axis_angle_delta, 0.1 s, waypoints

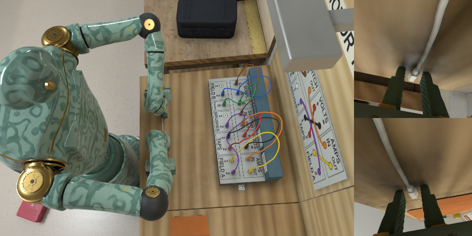R 380 -220 16, -2 -70 -71, 100 0 -2, 23. L 379 225 16, 0 71 -71, -100 0 0, 23. Base. Camera 513 -391 1109, -5 39 -92, 100 -6 -8

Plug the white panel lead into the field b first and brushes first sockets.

right position: 0.0 0.1 0.1; rotation: 0.00 0.06 1.00 0.5; gripper: 0.0
left position: 0.0 0.0 0.0; rotation: -0.82 -0.51 0.25 0.9; gripper: 0.0
base: 0.0 0.0 0.0
